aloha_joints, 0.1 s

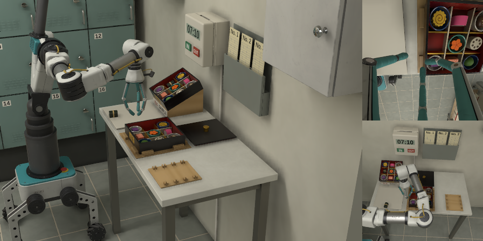R joints 98 96 -72 118 -89 105 -39, 376 -459 92, -4 -10 -99, -49 -86 11, 36, tips 0 -47 199, 11 7 200, -11 7 200. Torso joints 186. Base. Camera -275 -2468 1047, 36 83 -43, 92 -40 0
[1.706, 1.681, -1.257, 2.060, -1.545, 1.841, -0.684, 0.21, 0.000, -0.047, 0.199, 0.011, 0.007, 0.200, -0.011, 0.007, 0.200, 0.186, 0.000, 0.000, 0.000]

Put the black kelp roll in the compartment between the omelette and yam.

[1.700, 1.641, -1.234, 2.135, -1.522, 1.858, -0.926, 0.21, 0.000, -0.047, 0.200, 0.011, 0.006, 0.199, -0.011, 0.007, 0.200, 0.186, 0.000, 0.000, 0.000]
